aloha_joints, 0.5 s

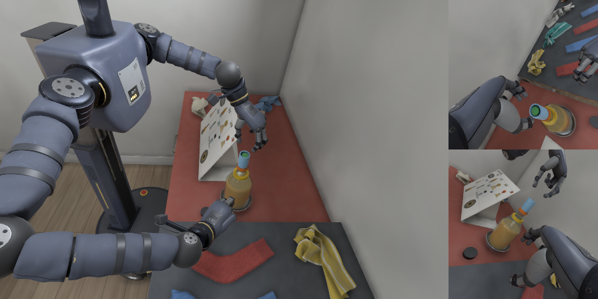R joints 64 76 -91 100 154 -37 -94, 474 -264 932, 16 39 -91, 35 84 42, 73, tips 15 3 124, 24 90 126, 6 91 125, -10 40 66, -21 40 59. L joints 72 10 -64 103 44 -96 54, 517 -71 1081, 1 0 -100, -92 39 0, 42, tips 15 -18 124, 23 -75 126, 6 -75 125, -10 -40 66, -21 -39 59. Torso joints 739. Base. Camera 497 -637 1572, -7 72 -69, 98 17 8
[1.261, 0.169, -1.117, 1.792, 0.760, -1.668, 0.939, 0.44, 0.015, -0.018, 0.124, 0.023, -0.075, 0.126, 0.006, -0.075, 0.125, -0.010, -0.040, 0.066, -0.021, -0.039, 0.059, 1.123, 1.327, -1.587, 1.744, 2.687, -0.642, -1.639, 0.76, 0.015, 0.003, 0.124, 0.024, 0.090, 0.126, 0.006, 0.091, 0.125, -0.010, 0.040, 0.066, -0.021, 0.040, 0.059, 0.739, 0.000, 0.000, 0.000]

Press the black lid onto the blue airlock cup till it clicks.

[1.309, 0.177, -1.139, 1.788, 0.804, -1.658, 0.962, 0.44, 0.015, -0.018, 0.124, 0.023, -0.075, 0.126, 0.006, -0.075, 0.125, -0.010, -0.041, 0.065, -0.021, -0.039, 0.059, 1.123, 1.327, -1.587, 1.744, 2.686, -0.641, -1.638, 0.76, 0.015, 0.003, 0.124, 0.024, 0.090, 0.126, 0.006, 0.092, 0.125, -0.010, 0.040, 0.066, -0.022, 0.040, 0.059, 0.738, 0.000, 0.000, 0.000]
